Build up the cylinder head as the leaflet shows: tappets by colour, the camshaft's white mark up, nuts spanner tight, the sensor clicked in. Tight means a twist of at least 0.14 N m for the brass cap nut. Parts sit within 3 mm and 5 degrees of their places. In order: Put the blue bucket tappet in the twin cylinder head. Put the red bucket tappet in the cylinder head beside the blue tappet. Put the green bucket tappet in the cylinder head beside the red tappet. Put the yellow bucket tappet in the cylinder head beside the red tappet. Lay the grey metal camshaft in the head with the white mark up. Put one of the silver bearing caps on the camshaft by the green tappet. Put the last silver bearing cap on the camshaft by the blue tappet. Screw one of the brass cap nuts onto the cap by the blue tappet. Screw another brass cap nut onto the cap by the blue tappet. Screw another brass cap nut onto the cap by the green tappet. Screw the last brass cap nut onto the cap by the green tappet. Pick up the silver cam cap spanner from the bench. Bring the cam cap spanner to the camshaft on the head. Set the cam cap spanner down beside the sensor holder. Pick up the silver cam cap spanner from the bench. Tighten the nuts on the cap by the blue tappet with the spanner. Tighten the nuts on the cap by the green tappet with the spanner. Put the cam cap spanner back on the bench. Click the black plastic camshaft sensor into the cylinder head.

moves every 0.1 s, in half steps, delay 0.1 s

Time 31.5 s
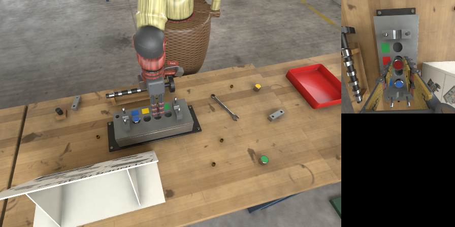C554 R486647361500600500524500403028e497501433

hold
hold
hold
hold
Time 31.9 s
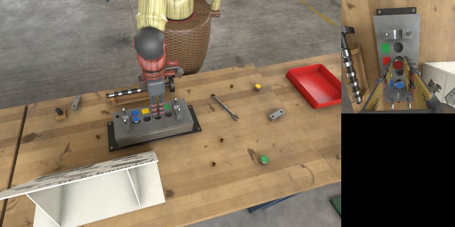C554 R486647361500600500524500403028e496502433

hold
R497500501
R497504501
hold
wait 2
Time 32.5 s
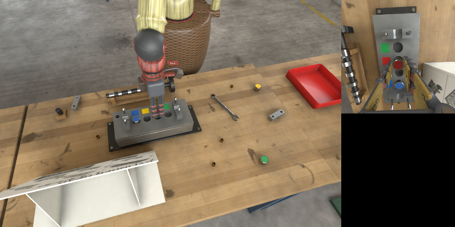C554 R486648361500600500524500403028e496502433

hold
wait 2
R499502502
R499506502
R498510504
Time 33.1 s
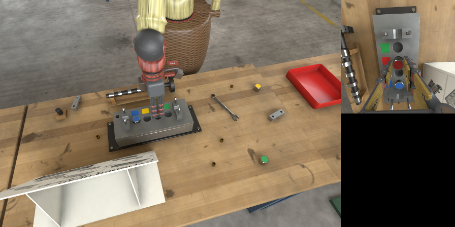C554 R486648361500600500524500403028e496502433

R499512502
R499512502
R498512504
R498508504
